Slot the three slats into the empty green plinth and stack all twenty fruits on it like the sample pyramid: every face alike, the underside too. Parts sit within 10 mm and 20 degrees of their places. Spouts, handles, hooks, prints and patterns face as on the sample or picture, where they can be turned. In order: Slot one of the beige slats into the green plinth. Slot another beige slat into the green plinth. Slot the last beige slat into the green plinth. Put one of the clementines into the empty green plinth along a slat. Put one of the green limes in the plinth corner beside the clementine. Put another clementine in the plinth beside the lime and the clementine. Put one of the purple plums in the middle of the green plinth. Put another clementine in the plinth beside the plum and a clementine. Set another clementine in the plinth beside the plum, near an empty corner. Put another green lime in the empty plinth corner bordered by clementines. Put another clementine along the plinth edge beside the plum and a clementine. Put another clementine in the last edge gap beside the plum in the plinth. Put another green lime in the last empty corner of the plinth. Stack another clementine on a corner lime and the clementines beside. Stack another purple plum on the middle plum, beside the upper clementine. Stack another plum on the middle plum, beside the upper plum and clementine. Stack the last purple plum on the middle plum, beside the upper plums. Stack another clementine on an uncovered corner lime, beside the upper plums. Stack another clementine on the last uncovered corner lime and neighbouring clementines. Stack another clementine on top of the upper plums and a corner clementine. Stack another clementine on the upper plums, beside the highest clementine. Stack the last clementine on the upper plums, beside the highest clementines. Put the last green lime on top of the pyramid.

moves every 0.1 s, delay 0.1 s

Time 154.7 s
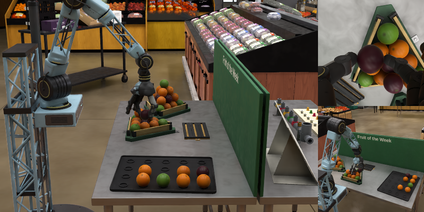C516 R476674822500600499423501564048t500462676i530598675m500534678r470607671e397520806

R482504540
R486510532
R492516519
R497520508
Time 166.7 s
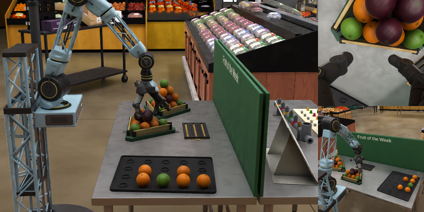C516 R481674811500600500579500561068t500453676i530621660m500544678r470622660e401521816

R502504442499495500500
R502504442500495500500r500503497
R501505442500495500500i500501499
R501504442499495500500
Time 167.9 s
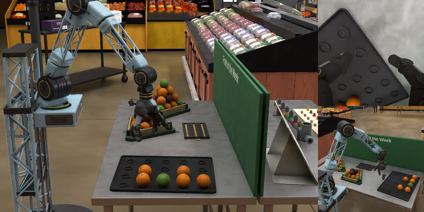C516 R481679741499600500564500577068t500453676i530624657m500544678r470621660e409530785

R501505443500495499500
R501505443499495500500r500503497
R501504443499495500500
R501504445499496500500
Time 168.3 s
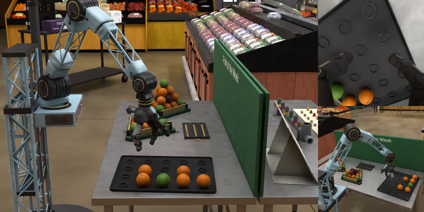C516 R481681718499600501559500581068t500453676i530624657m500544678r470625657e411537772

R500505448499497500500
R501505455499498500500
R501505462
R501504470
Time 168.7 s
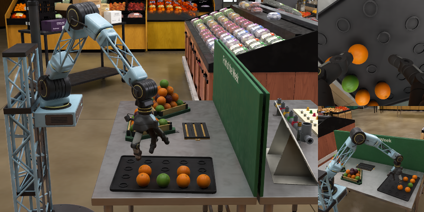C516 R481683699499600501556500583068t500453676i530624657m500544678r470625657e413544761

R500505477
R500506487
R500506494
R500503499
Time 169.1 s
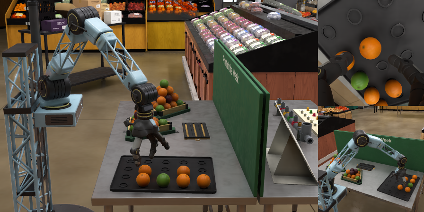C516 R481685693499600500556500583068t500453676i530624657m500544678r470625657e414547757

hold
hold
hold
R499514500t500504500m500496500
R499526500t500505500m500495500
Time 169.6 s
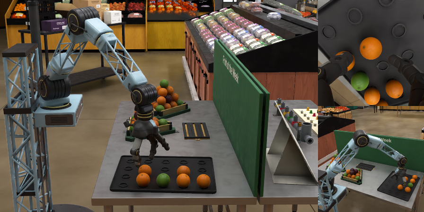C516 R481687693499600500556500583067t500453676i530624657m500544678r470625657e414548757

R499532500t500505500m500495500
R500524500t500505500m500495500
R499516501t500505500m500495500
R500509500t500505500m500495500
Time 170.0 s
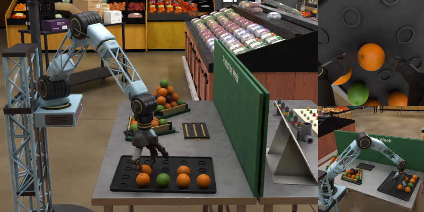C516 R481697693499600500556500583057t500458676i530624657m500539678r470625657e417552754

Rt500505500m500499500
Rt500501500m500498500
Rt500503499i500498502m500493498r500497503
Rt500505499i500493506m500489498r500493506
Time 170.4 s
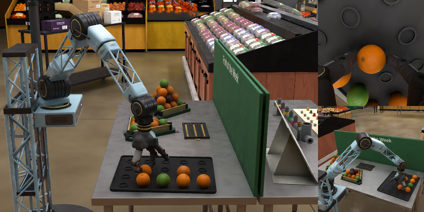C516 R481698693499600500556500583053t500461676i530624657m500537678r470625657e417553753

Rr500493506
Rt500506499i500492506r500492506
R500496500i500492506r500492506
R500490501i500492506r500492506
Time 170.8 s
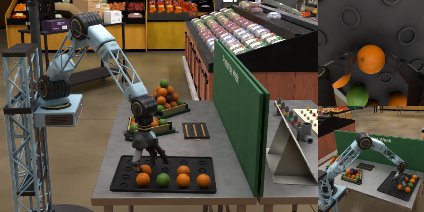C516 R481698693499600500556500583051t500461676i530615665m500536678r470615665e417553753

R500480505i500492505r500492505
R501473512i500492505r500492505
R502471526500499500500i500492505r500492505
R503474541500498500500i500492505r500492505
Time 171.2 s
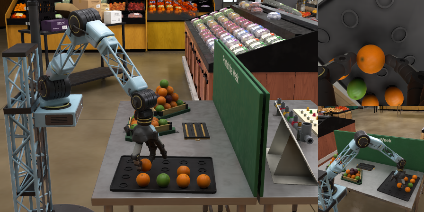C516 R481690696499600500556500583051t500461676i530607670m500536678r470607670e415549756

R504480553500496500500i500493504r500492504
R504485558501494500500
R504490559501492500500
R504491559501492501500i500498501r500496501
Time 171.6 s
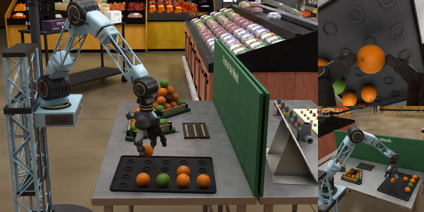C516 R483682720500600500549500587051t500461676i530599675m500536678r470598675e412537771

R504491559500491501500
R504491559500491500500
R504491559501491500500
R504491559501492500500
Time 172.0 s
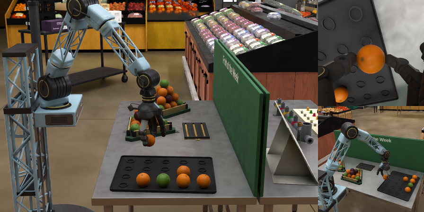C516 R485679743500600499538501592051t500461676i530598675m500536678r470594676e409531783

R504491559501492500500
R504491559501492500500
R504491559501491500500
R504492559500491501500
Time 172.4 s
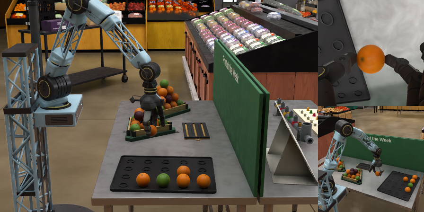C516 R487675767500600500527500596051t500461676i530598675m500536678r470594676e407527793

R504492559500491501500
R504491559501491500500
R504491559501491500500
R504491559501492500500
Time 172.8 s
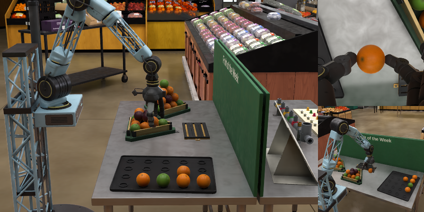C516 R489672791500600499515501599051t500461676i530598675m500536678r470594676e405524802

R504491560501492500500
R504492559501491500500
R503492558501492500500
R504494558500493500500
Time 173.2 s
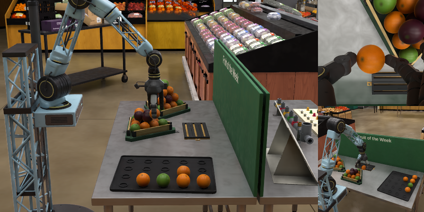C516 R491669814500600500503500600051t500461676i530598675m500536678r470594676e405522810

R503499557500495500500
R503505553501497500500
R503516540
R502524526501499500500
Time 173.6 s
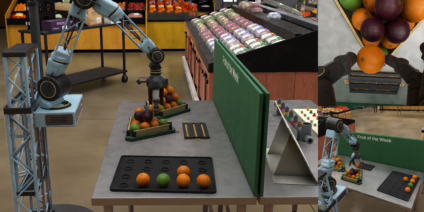C516 R493671835500600499498501600051t500461676i530598675m500536678r470594676e410524815

R501528513
R500524505
R499517500
R499510499
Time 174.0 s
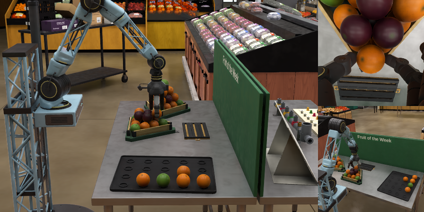C516 R493681839499600500498500600051t500461676i530598675m500536678r470594676e417527815

R500505499
hold
hold
R500499500
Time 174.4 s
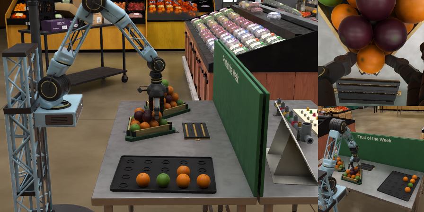C516 R493682838500600500498500600051t500461676i530598675m500536678r470594676e418528815

hold
Rt500503499m500496499
R500498500t500501500m500500501
Rt500499500m500501500
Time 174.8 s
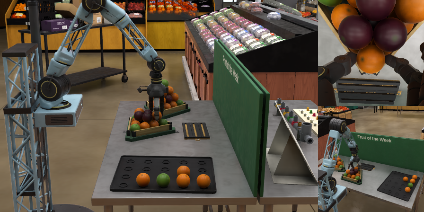C516 R493682838500600500498500600052t500461676i530598675m500537678r470594676e418528815

Rt500499500
R500497500t500498500m500500499
R500493500i500502499m500501500r500502499
R500485499t500495500i500503498m500505500r500504498
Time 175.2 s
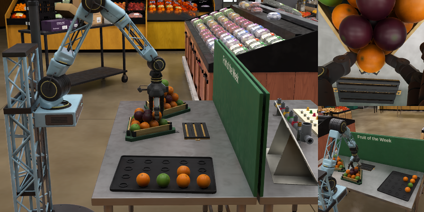C516 R493681838500600500498500600055t500459676i530598675m500538678r470594676e417527815

R500476496t500494500i500515491m500507500r500514493
R503471486i500519488r500522488
R506472472r500520488
R509480458500499501500i500513490m500501500r500515490
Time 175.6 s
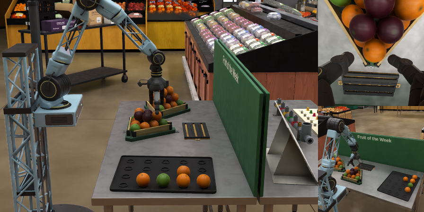C516 R494670833500600500498500600067t500454676i530616665m500544678r470615665e410524814

R512490448500497500500i500508493r500509493
R512499444500496500500i500506495r500506495
R512504442500495500500i500503497r500503497
R512506442499494500500
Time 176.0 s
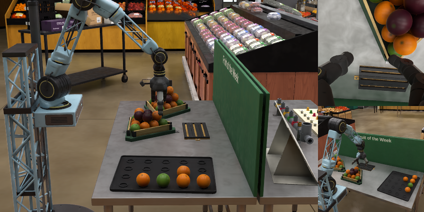C516 R499669812500600501492499600067t500454676i530625657m500544678r470623659e410525806

R512507442499494500500r500503498
R512507443499495500500i500504496r500505496
R513507443499495500500i500505496r500504497
R512507443499494500500r500501499
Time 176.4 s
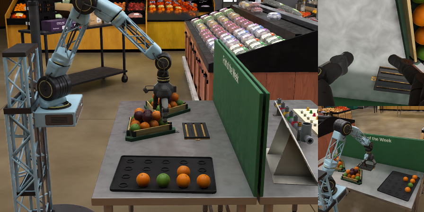C516 R503671788499600500484500599067t500454676i530622660m500544678r470625657e414529796

R512506443500494500500
R512506442500494499500i500501499
R512507442499495499500
R512507443499495500500
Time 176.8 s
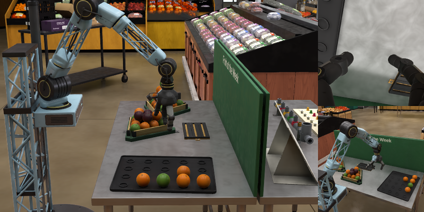C516 R508674765499600501476499597067t500454676i530625657m500544678r470625657e418535784

R512507443499494500500
R512507442499494499500
R512507443499494499500
R512507444500495500500
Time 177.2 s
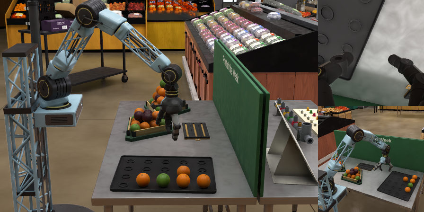C516 R512677742499600500468499595067t500454676i530625657m500544678r470625657e421543772

R512507443500495500500
R512507442499494500500
R512506443499494499500
R512507445499495499500
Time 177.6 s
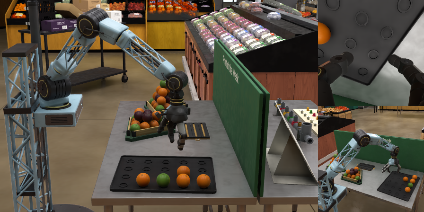C516 R516680719499600501460499592067t500454676i530625657m500544678r470625657e425553759

R511507446499496499500
R510507451499497500500
R509506458
R508506466
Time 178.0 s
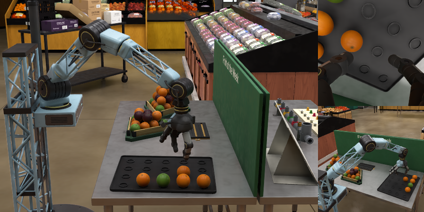C516 R520682698499600501456499590067t500454676i530625657m500544678r470625657e429565749

R506506473499500499500
R504506481
R502507491
R501505497
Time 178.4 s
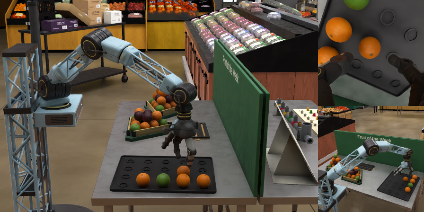C516 R522685690499600500456499590067t500454676i530625657m500544678r470625657e430572745

hold
hold
hold
R500513501t500502500m500498500
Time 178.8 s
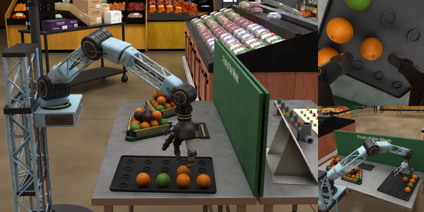C516 R522686690500600500456500590067t500454676i530625657m500544678r470625657e431572745

R500526501t500505500m500495500
R500531500m500495500
R500524500t500505500m500495500
R499515500t500505500m500495500
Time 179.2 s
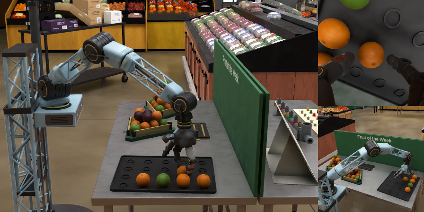C516 R522696690499600500456500590059t500458676i530625657m500540678r470625657e433576743

R500509500t500505500m500495500
Rt500505500m500495500
Rt500501500m500499500
Rt500503499i500498501m500494499r500498502
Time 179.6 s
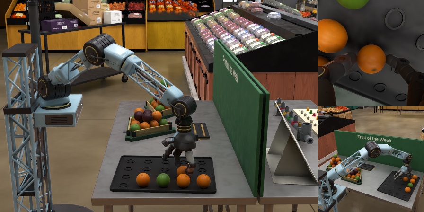C516 R522698690500600500456500590053t500461676i530625657m500538679r470625657e433577743

Rt500506499i500494505m500490498r500493506
Ri500493506
Rt500506499i500492506m500489498r500492506
R500496500i500492506r500492506
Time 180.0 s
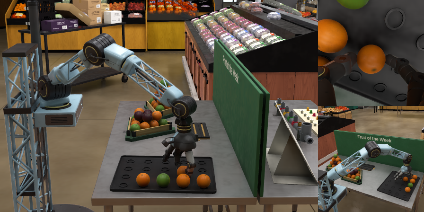C516 R522698690500600500456500590051t500462676i530618663m500536678r470618663e433577743

R499490501i500492506m500490498r500492506
R498481504i500492505r500492505
R496474510i500492505r500492505
R490473524500499500500i500492505r500492505
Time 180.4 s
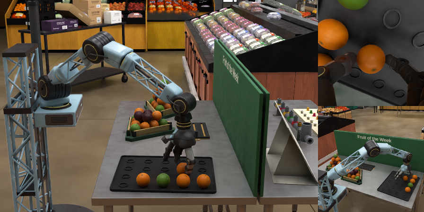C516 R521692692500600500456500590051t500462676i530607670m500536678r470608670e431573745

R485476537i500492505r500492505
R480482548500497501500i500492505r500492504
R479487551501496501500
R478491553501495501500
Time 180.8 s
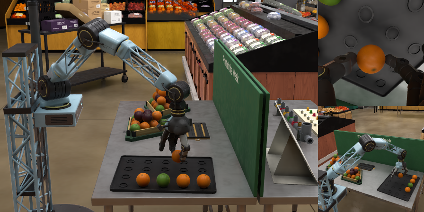C516 R515685709500600500453500588051t500462676i530599675m500536678r470598675e424558754

R477492553501494500500i500499500r500496501
R478493554500493500500
R478494554501494501500
R478494554501494501500i500498500
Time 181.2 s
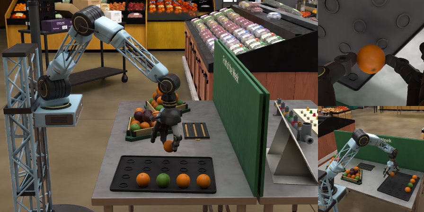C516 R506682731500600499446500584051t500462676i530598675m500536678r470594676e418545764

R478493554501494500500
R478493554501493500500
R478494553501494501500
R478494553501494501500
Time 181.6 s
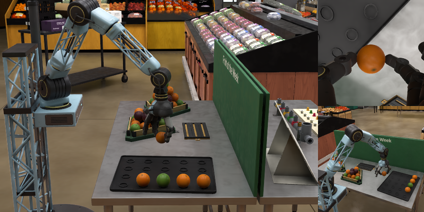C516 R497679752500600500438500579051t500462676i530595676m500536678r470594676e411536775

R478494554500494501500
R478493554500493500500
R478494554501493501500
R477494553501494501500
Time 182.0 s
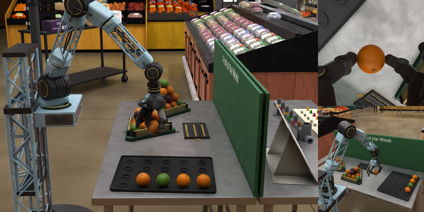C516 R489677774500600499432501573051t500462676i530595676m500536678r470594676e405528786

R478494554501494501500
R478493554501494500500
R478493553501494500500
R478494553501494500500
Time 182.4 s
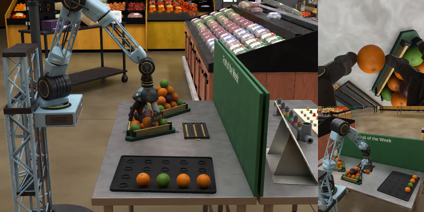C516 R481675793500600499426500568051t500462676i530595676m500536678r470594676e401524794

R478495553501495501500
R479497550501496501500
R481499545
R485505538
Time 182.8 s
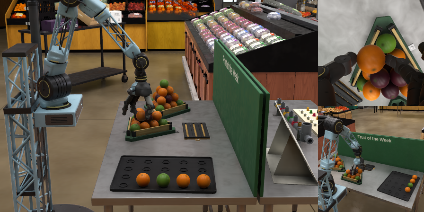C516 R472673816500600500422500563051t500462676i530595676m500536678r470594676e394519807

R488511530
R493517517
R497519507
R500516501
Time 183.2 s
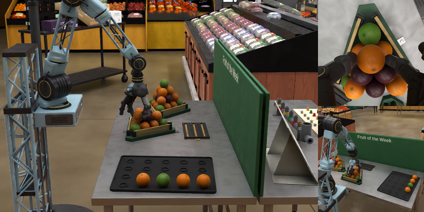C516 R469679825499600500422500563051t500462676i530595676m500536678r470594676e398520808

R501510499
hold
hold
hold
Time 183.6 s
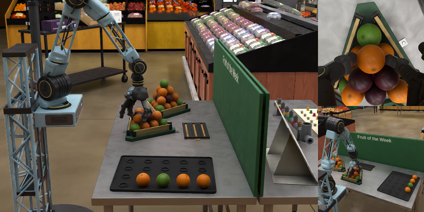C516 R469682824499600500422499563051t500462676i530595676m500536678r470594676e400521806

hold
Rt500505499i500499501m500493498
R500499500t500502500i500499500m500497500
Rt500499500i500500499m500501500
R500498500i500501500
R500495500t500499500i500501500m500501500
R500490499t500499500
R500484495t500497500i500501499m500503500r500502499
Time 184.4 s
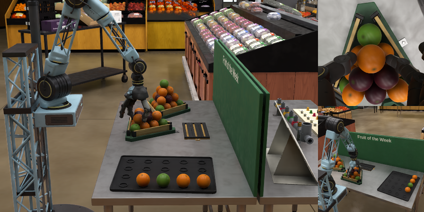C516 R469681824499600500422499563055t500460676i530596676m500538679r470594676e398521807

R500480488t500493500i500511495m500506500r500511495
R502483473i500519489r500520489
R504489460500501500500i500520488r500517490
R506496448500502500500i500516489r500515490
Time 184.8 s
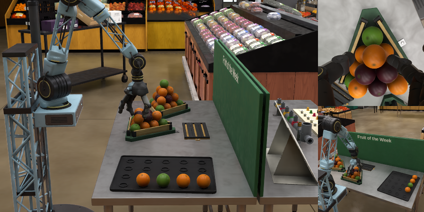C516 R469674817500600500422499563065t500455676i530609669m500543679r470608669e392519807

R505499443499503500500i500512491r500511492
R505502441499505500500i500507494r500509493
R505504442499506500500r500506495
R505505442500506500500i500502498r500504497
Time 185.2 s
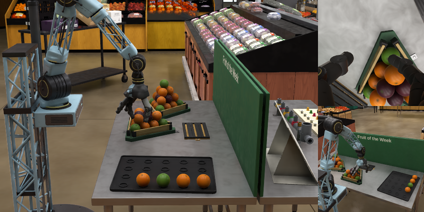C516 R471674795499600500426499567067t500454676i530623659m500544679r470621660e393520799

R505504442499506500500
R505504442499506500500r500501499
R506504442499506500500
R505504442499506500500
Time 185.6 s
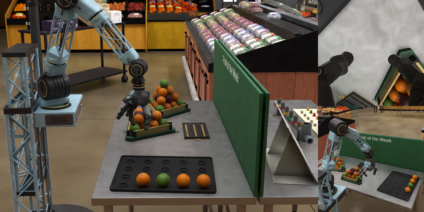C516 R473676771499600501431499573067t500454676i530624657m500544679r470624658e395524789

R505504442499506499500r500503497
R505504442499506499500
R506504442499506500500
R505504442499506500500r500505496
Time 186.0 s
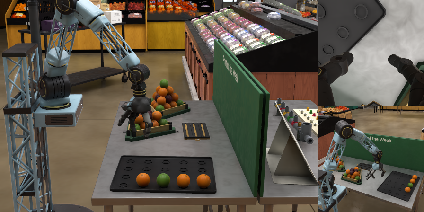C516 R474677748500600501437499578067t500454676i530624657m500544679r470622660e397529777

R506504442499506500500
R505504442499506500500r500503497
R505505442499506500500r500500499
R505505443499506499500
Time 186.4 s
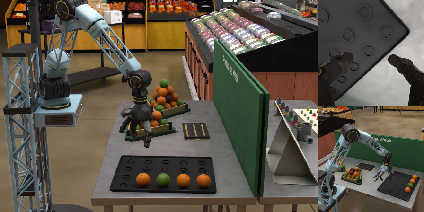C516 R476679724499600501444499583067t500454676i530624657m500544679r470625656e400535766

R505504443499506499500
R505504443499506500500r500501500
R506504443499506500500r500500501
R505504444499505500500r500500501
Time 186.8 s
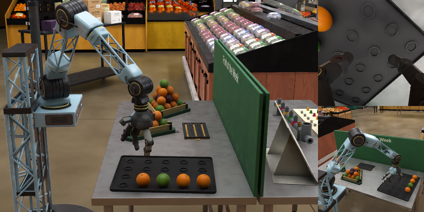C516 R478681701499600501451499587067t500454676i530624657m500544679r470626656e403544754

R504504447499504499500
R504504454
R503504461
R503505469
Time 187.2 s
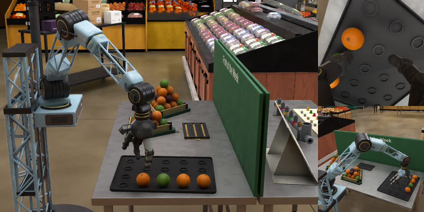C516 R479683681500600501456499590067t500454676i530624657m500544679r470624658e405554744

R502506477
R502506487
R501505495
R500503500
